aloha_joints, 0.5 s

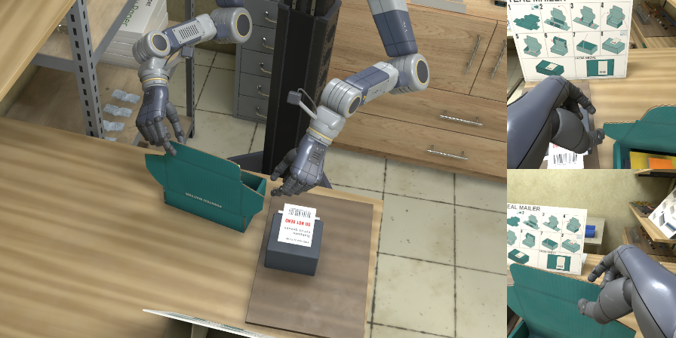R joints -36 36 46 79 23 -61 -14, 630 -10 1087, 18 63 -76, 96 6 28, 17, tips 15 24 124, 15 69 125, 6 44 74, -10 40 66, -21 39 59. L joints 54 41 -63 89 36 -61 54, 600 224 1060, 19 -53 -82, -89 -45 8, 14, tips 15 -26 125, 15 -67 125, 6 -43 75, -10 -40 66, -22 -39 60. Torso joints 748. Base. Camera 1517 553 2174, -62 -26 -74, -45 89 6
[0.938, 0.708, -1.097, 1.545, 0.623, -1.067, 0.948, 0.15, 0.015, -0.026, 0.125, 0.015, -0.067, 0.125, 0.006, -0.043, 0.075, -0.010, -0.040, 0.066, -0.022, -0.039, 0.060, -0.635, 0.624, 0.803, 1.372, 0.410, -1.057, -0.238, 0.18, 0.015, 0.024, 0.124, 0.015, 0.069, 0.125, 0.006, 0.044, 0.074, -0.010, 0.040, 0.066, -0.021, 0.039, 0.059, 0.748, 0.000, 0.000, 0.000]

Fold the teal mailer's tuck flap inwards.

[0.938, 0.709, -1.097, 1.545, 0.623, -1.067, 0.948, 0.15, 0.014, -0.026, 0.125, 0.015, -0.067, 0.125, 0.006, -0.044, 0.074, -0.010, -0.040, 0.067, -0.021, -0.039, 0.059, -0.637, 0.622, 0.802, 1.370, 0.411, -1.052, -0.238, 0.10, 0.015, 0.029, 0.124, 0.015, 0.065, 0.125, 0.006, 0.044, 0.073, -0.010, 0.040, 0.066, -0.021, 0.039, 0.059, 0.748, 0.000, 0.000, 0.000]
